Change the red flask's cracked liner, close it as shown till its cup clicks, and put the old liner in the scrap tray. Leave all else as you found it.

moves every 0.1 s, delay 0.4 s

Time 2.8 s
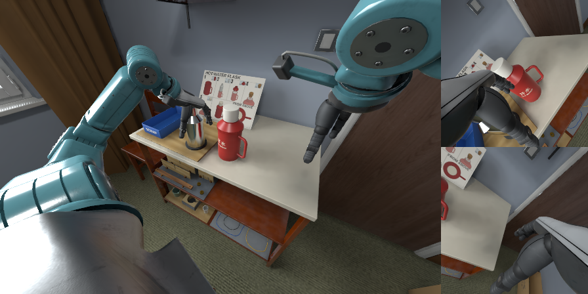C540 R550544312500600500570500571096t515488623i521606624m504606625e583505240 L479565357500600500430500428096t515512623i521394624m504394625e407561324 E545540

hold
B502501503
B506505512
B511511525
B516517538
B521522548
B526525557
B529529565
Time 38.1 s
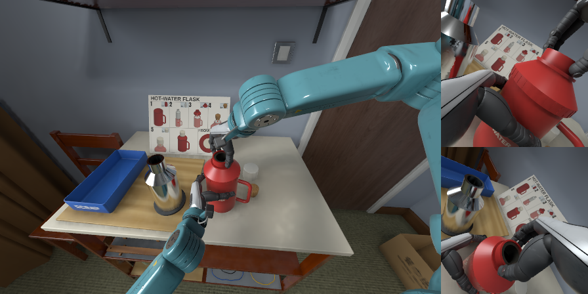C537 R500570334500600500436500577050t516514624i522579625m504579626e589511311 L498599333571527565568501426096t518515622i523399625m506400626e436611232 E480537

R500500501499501500500t499517498i499489499m501494499
Rt501500500i500499500m500499500e499496499
R500500500t500499500i500501500m500501500
Rt500499500i500502500m500502500
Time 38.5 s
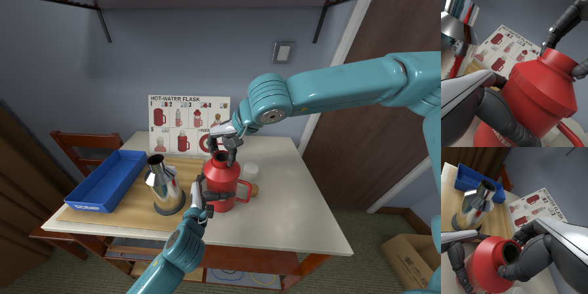C537 R500569334500600501432499573050t516514624i522579625m504579626e590511311 L498599333571527565568501426096t518515622i523399625m506400626e436611232 E480537

Rt500499500i500502500m500502500
R500500500500501500500t500498500i500502500m500503500
R500500500500505500500t499492500i500508500m500508500
R500500501500512500500t499492500i499509500m500509500
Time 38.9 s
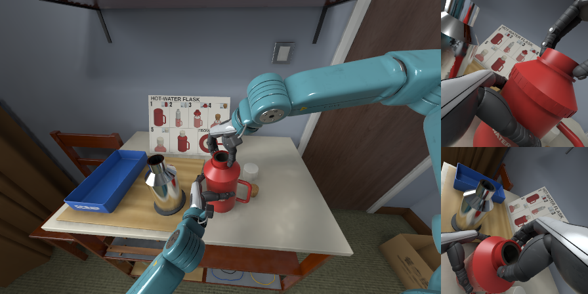C537 R500570334500600500432500574053t517512624i522581626m504580626e589510311 L498599333571527565568501426096t518515622i523399625m506400626e436611232 E480537

R500500501500528500500i499506500m500506500
R499500501500544500500t499498500i499501500e463480505
R499500501500553500500
R500501501500556500500e444481504
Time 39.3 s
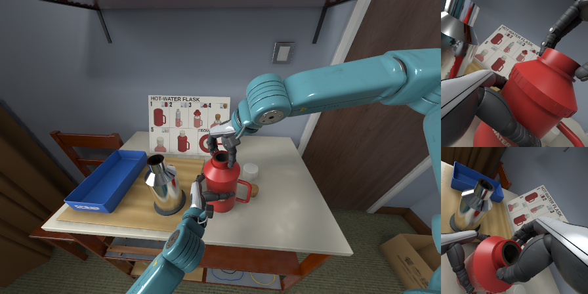C537 R500570334500600500439500579067t516506625i522589626m504587626e588510311 L498599333571527565568501426096t518515622i523399625m506400626e435611232 E480537

R500500501500556499500
R500500501500555499500
R500501500500555499500e451497500
R500501500500555499500
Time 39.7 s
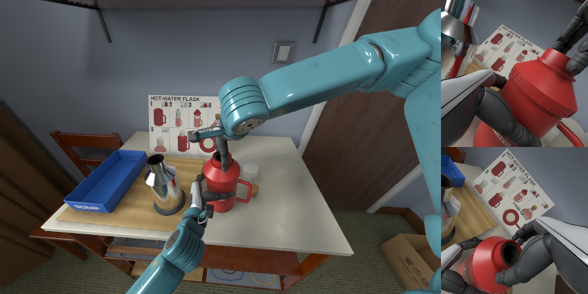C537 R500569334499600499494501600071t515504625i521590626m504589626e576503313 L498598333571527565567501426096t518515622i523399625m506400626e436611232 E480537

R500500500500555499500
R500501501500555499500
R500500501500554500500e475512502
R500500500500554500500
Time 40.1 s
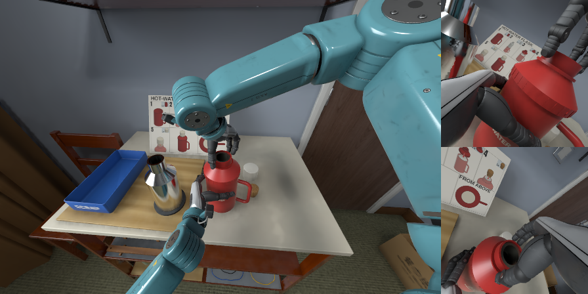C537 R501570335500600500568501574071t515504625i521590626m504589626e555500313 L498599333571527565568501426096t518515622i523399625m506400626e436611232 E480537

R501500500500554500500
R501501501500555499500
R501501500500555499500e500510505
R500501500500554500500
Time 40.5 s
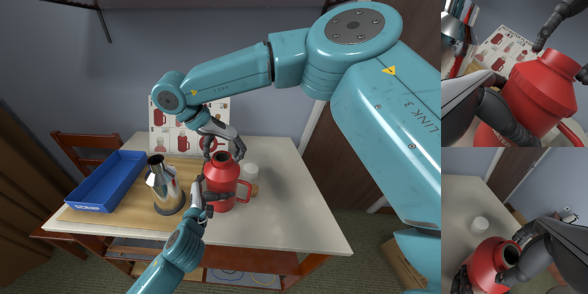C537 R501569335499600500600501503071t515504625i521590626m504589626e542504314 L498599333571527565567501426096t518515622i523399625m506400626e436611232 E480537

R500500500500554500500
R501500500500554500500
R501500500500555500500
R500500500500555500500
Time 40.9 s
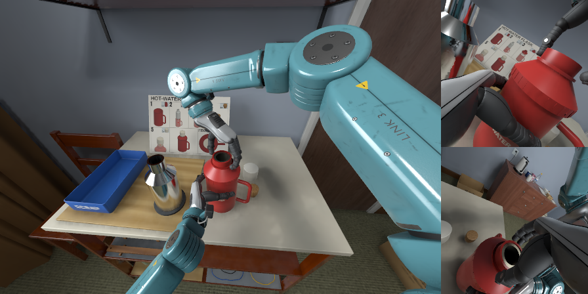C537 R501570334500600500572500430071t515504625i521590626m504589626e539509316 L498599333571527565567501426096t518515622i523399625m506400626e436611232 E480537

R500500500500555501500e551500501
R500500500500554501500
R501500500500554501500e555499492
R500500499500555500500e553497487
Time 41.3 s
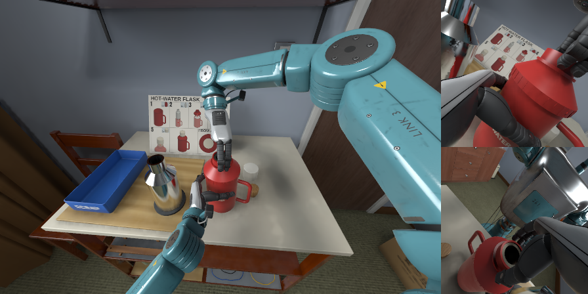C537 R501570334501600500500500400071t515504625i521590626m504589626e550510318 L498599333571527565567501426096t518515622i523399625m506400626e435611232 E480537

R500500499500555501500e549497484
R499499499501551501500e540494482
R499499499501532501500
hold
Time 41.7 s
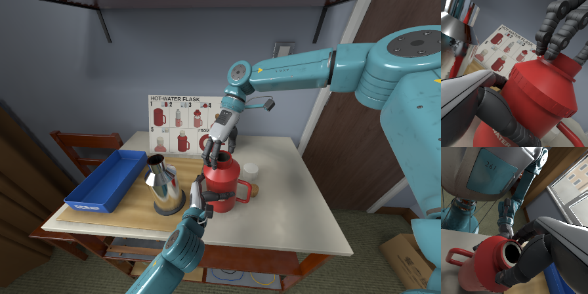C537 R501570334501600500429501430071t515504625i521590626m504589626e570509317 L498599333571527565567501426096t518515622i523399625m506400626e435611232 E480537

R500500500500502501500
R500501501
hold
hold
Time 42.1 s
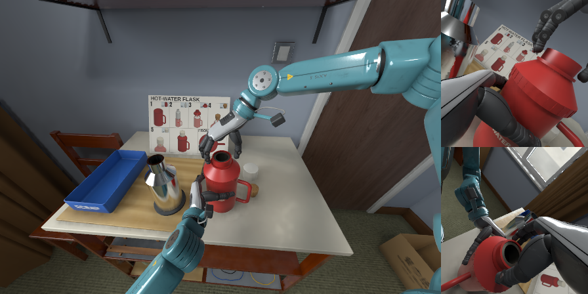C537 R501569334500600500402500481071t515504625i521590626m504589626e586507311 L498599333571527565567501426096t518515622i523399625m506400626e435611232 E480537

hold
Rt500502500i500499500m500497500
R500500500500499499500t500508500i500493500m500492500
Rt500511500i500490500m500488500
R500500501500496500500t500511500i500490500m500488500
